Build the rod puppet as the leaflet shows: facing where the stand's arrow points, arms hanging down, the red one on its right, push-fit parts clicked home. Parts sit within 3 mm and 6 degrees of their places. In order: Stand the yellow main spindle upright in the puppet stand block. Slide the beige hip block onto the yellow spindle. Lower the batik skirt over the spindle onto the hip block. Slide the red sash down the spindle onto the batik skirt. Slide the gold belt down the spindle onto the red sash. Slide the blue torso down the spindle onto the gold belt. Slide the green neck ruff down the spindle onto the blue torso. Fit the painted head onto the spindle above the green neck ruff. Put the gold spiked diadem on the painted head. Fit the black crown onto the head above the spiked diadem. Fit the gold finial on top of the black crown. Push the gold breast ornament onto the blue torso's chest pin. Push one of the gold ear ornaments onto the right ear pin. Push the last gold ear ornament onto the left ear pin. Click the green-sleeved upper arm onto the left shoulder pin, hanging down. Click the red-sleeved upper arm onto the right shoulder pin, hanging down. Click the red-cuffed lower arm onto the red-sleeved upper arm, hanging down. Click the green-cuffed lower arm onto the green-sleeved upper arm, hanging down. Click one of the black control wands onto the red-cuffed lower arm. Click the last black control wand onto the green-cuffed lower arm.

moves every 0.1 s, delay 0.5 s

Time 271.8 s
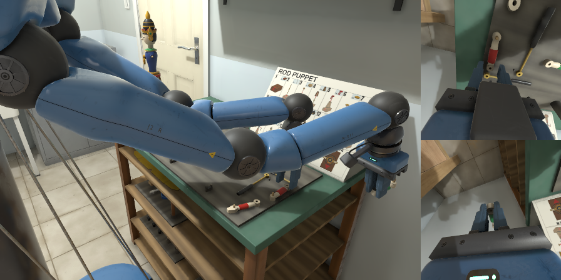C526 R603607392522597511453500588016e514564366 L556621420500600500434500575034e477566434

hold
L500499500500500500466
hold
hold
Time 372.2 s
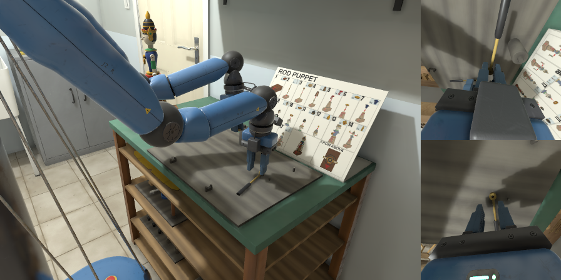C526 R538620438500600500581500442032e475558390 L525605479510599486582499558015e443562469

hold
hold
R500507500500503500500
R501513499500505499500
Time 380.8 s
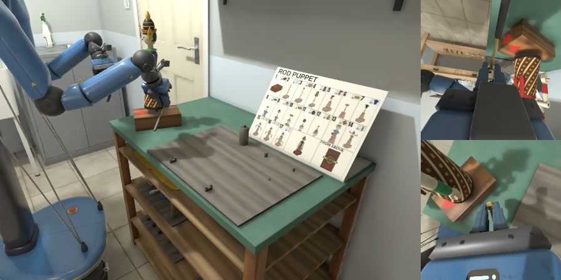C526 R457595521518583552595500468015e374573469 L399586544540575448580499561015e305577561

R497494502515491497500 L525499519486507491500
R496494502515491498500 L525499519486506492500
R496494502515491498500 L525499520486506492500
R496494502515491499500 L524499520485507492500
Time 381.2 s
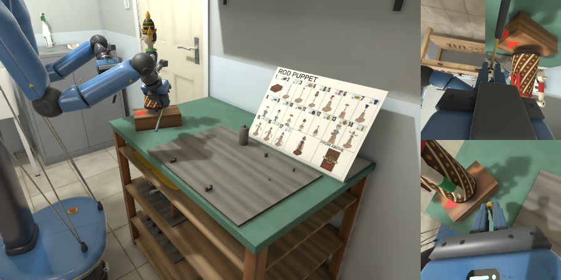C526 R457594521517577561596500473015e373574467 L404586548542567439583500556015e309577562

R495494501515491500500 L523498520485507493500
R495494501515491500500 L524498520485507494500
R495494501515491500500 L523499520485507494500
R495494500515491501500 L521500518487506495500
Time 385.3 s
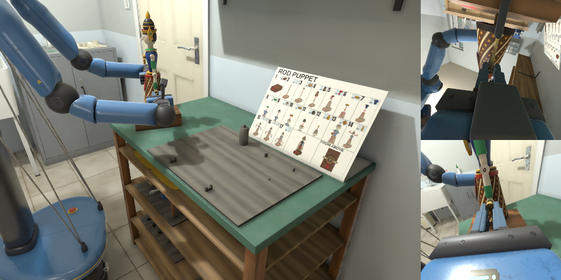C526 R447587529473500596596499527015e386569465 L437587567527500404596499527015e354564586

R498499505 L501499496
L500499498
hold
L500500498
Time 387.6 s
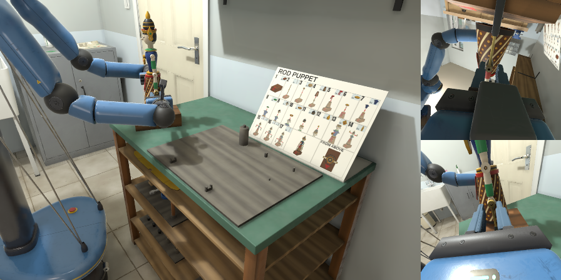C526 R447588529474500596596499526026e385570465 L437587567527500404596499527026e354564586

hold
hold
hold
hold
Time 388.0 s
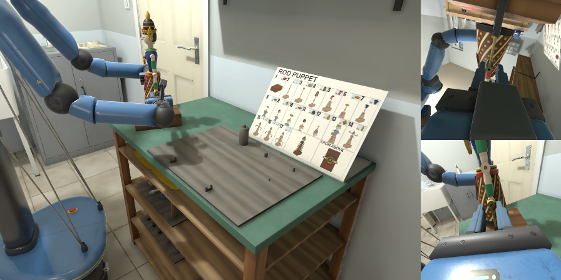C526 R447588529473500596596499527026e385570465 L437587567527500404596499527026e354564586

R499500501 L500500498
R498500505 L501500495
R498500507 L502500493
R498500507 L502500493
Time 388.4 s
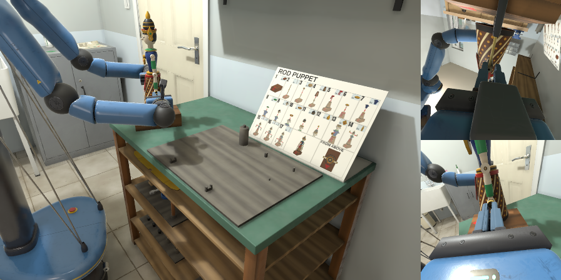C526 R447588529473500596596499527006e385570465 L437587567527500404596499527009e354564586

R498500507 L502500492
R497500509 L502500491
R497500510 L502500490
R496500510 L503500489
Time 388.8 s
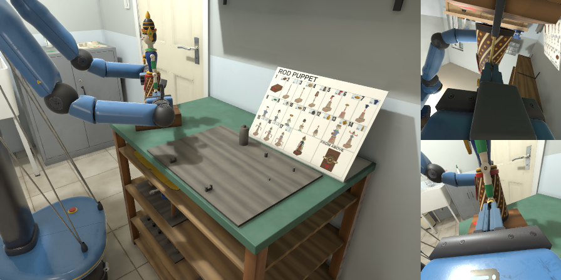C526 R447588529473500596596499527006e385570465 L437587566527500404596499527006e354564585

R496500511 L503500489500501500500
hold
R497500509 L502500491
R498500504 L500500496
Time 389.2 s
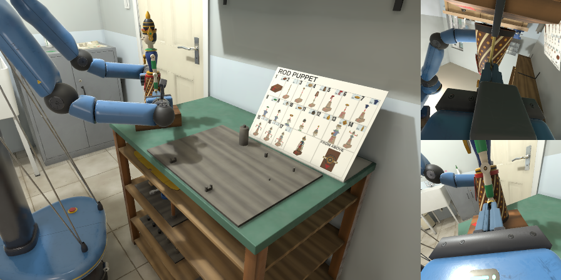C526 R447588531474500597597499526006e385570465 L437587565527500404596499527006e354564585

R499500499 L499500500
R500500496 L499500504
R501500496499500500520 L499500505500500500520
R501500497 L499500503
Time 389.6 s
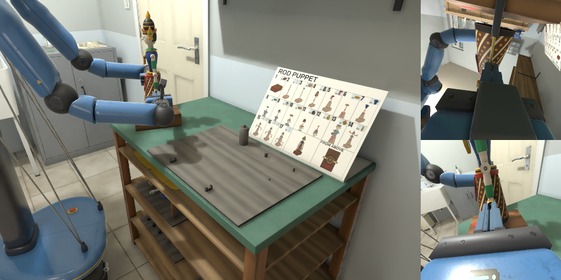C526 R447588531474499597597499526006e385570465 L438587564527500404596499527006e354564585

hold
hold
hold
hold
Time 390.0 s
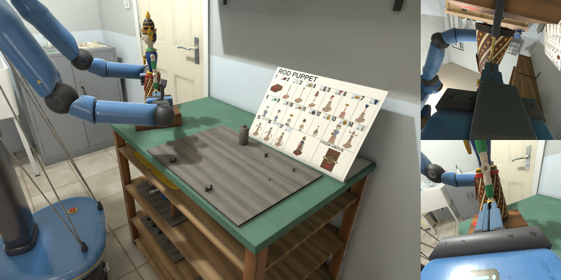C526 R447588530473500596596499527006e385570465 L437587566527500404596499527006e355563586

R499499503 L500499497
R498499508 L502500493
R497500508 L502500492
R498500504 L501499495
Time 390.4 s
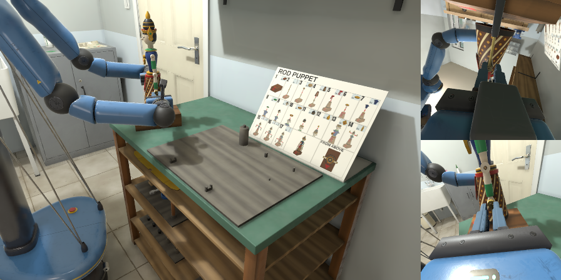C526 R447588529474500596596500526021e385570465 L437588566527500404596499527024e355563586

hold
L500500500
R500500500500500500474 L500500500500500500474
hold
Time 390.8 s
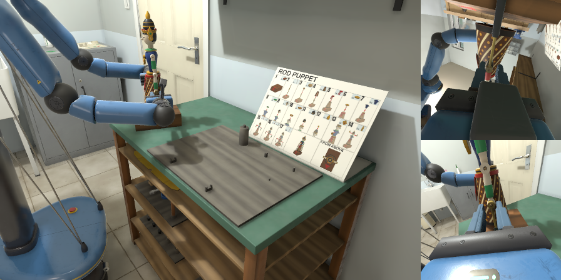C526 R447588531474500596596500526026e385570465 L437588565527500404596499527026e355563585

hold
hold
hold
hold
hold
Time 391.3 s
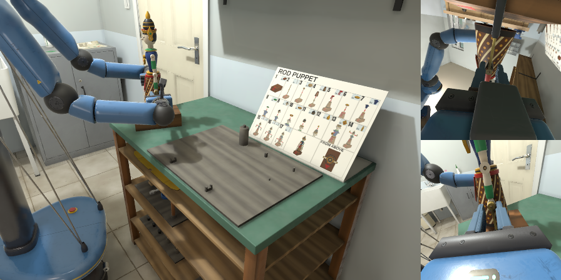C526 R446588532474500596596500526026e384570465 L438587564527500404596499527026e354564585

hold
hold
hold
R500499499 L499500502
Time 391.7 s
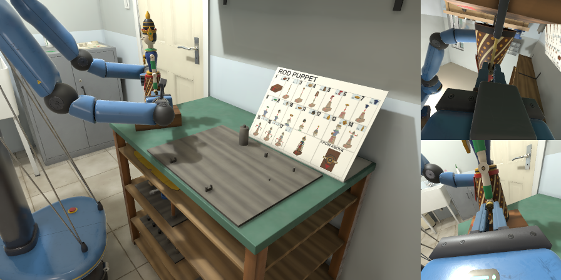C526 R446588532474500596596500526015e384570465 L438587564527500404596499527015e354564585

R501499497 L499500503
L499500503
R500500498
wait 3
R500500500501500499512 L500500500500499500512
R499500502 L501500499
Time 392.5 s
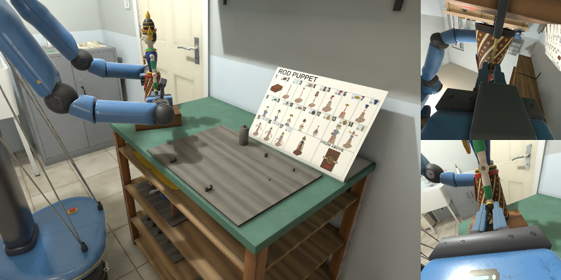C526 R446588531474501596596500526015e384570465 L437587564527500404596499527015e355564585

L500500499500500500500
hold
hold
hold
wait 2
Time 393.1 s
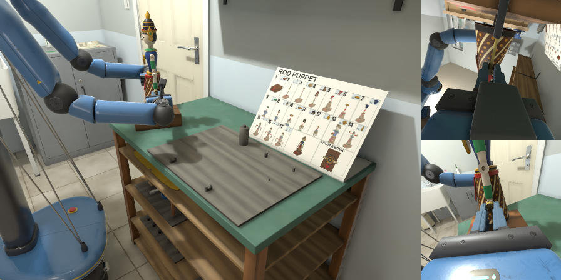C526 R446588532474500597597499526015e384570465 L438588564527500404596499527015e354564585

hold
R502499489 L496499510
R502497478500500500523 L491497519500499500523
R493491474 L482490513499495500500
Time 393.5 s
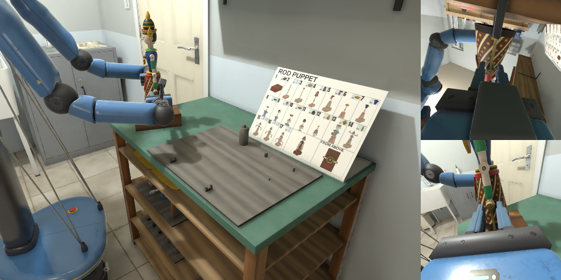C526 R446588532474500596596499526027e384570465 L438588564527500404596499527027e354564585

R481485475 L473484501499492500500
R473480475 L466478492499491499500
R468478475 L463473487498491499500
R472480479 L469477481498497500500
R480485484 L481486476500507500500
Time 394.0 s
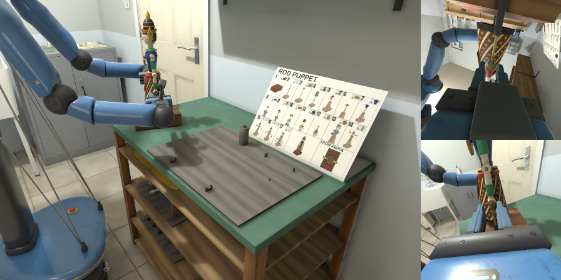C526 R446587526474500597597499526027e384570464 L435586569529500404596499529027e353564586

R489492491500499501500 L494495478501511500500
L502500486501510500500
L503501493500507500500
L501500497
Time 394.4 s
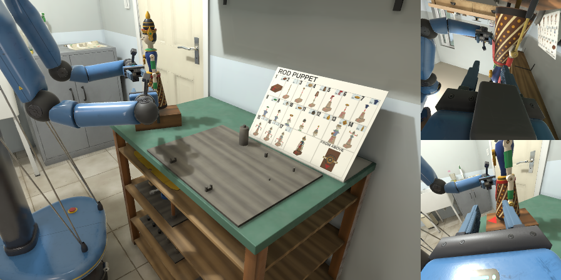C526 R434578515474500597597499526050e372574461 L420577565541498409591499541050e332574576

hold
hold
hold
R500500500
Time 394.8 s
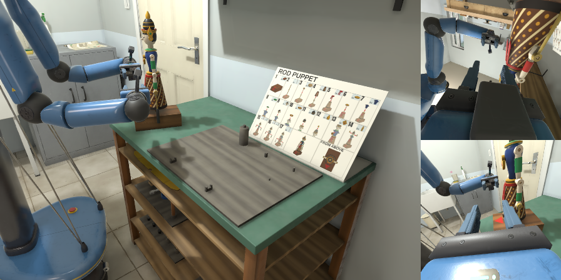C526 R430575511474501597597500526050e366576460 L418575557529500404596499529050e331575574

hold
hold
hold
hold
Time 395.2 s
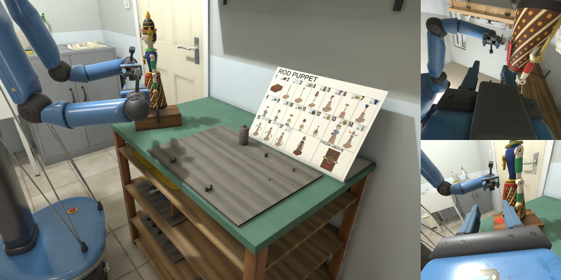C526 R430575511473500596596499527050e366576460 L418575557527499404596499527050e333574574

hold
hold
hold
hold
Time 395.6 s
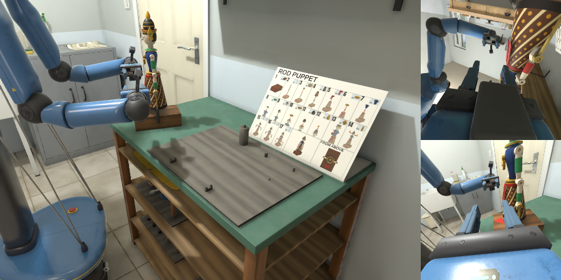C526 R430575511473500596596500527050e366576460 L418575557527499404596499527050e333574574

hold
hold
hold
hold
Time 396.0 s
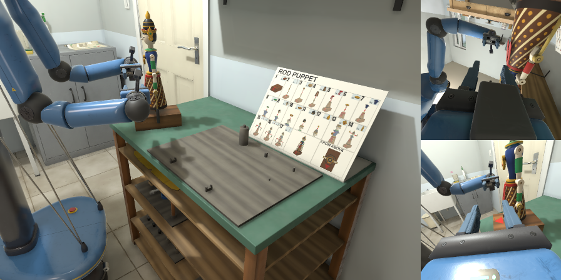C526 R430575511473500596596500527050e366576460 L418575557527499404596499527050e333574574

hold
hold
hold
hold
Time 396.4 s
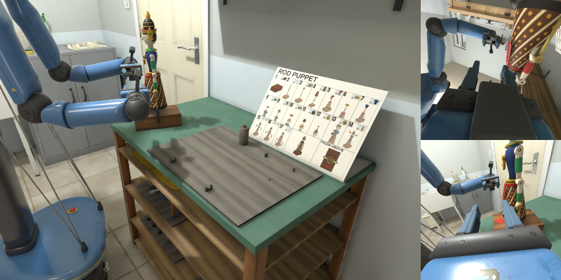C526 R430575511473500596596499527050e366576460 L418575557527499404596499527050e333574574

done
